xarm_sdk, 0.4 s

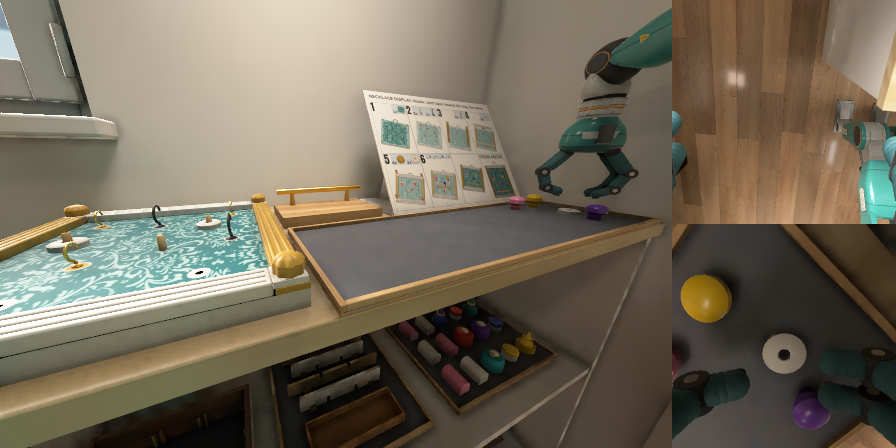R 410 -666 841, 0 -1 -100, -71 -71 0, 40, tips 0 -29 130, 12 28 131, -12 28 131. L 330 396 954, -2 8 -100, 2 -100 -8, 126, tips 0 75 145, 12 -74 147, -12 -74 147. Base. Head -23 17. Camera 178 -36 923, 88 -37 -30, -39 -92 0
right.set_servo_cartesian([410.4, -666.1, 841.3, 179.7, -0.4, -45.1])
right.set_gripper_position(267)
right.move_thumb(0.0, -28.9, 129.9)
right.move_index(11.5, 27.8, 131.1)
right.move_middle(-11.5, 27.8, 131.2)
left.set_servo_cartesian([329.7, 395.8, 954.4, -175.6, 0.9, 1.4])
left.set_gripper_position(850)
left.move_thumb(0.0, 75.3, 145.5)
left.move_index(11.5, -74.1, 146.5)
left.move_middle(-11.5, -74.1, 146.5)
base.move(0.0, 0.0, 0.0)
head.move(-22.8, 17.2)

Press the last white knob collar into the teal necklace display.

right.set_servo_cartesian([410.5, -665.7, 819.1, 179.6, 0.0, -45.1])
right.move_thumb(0.0, -29.1, 129.9)
right.move_index(11.5, 27.9, 131.0)
right.move_middle(-11.5, 27.9, 131.1)
left.set_gripper_position(849)
head.move(-22.7, 17.2)
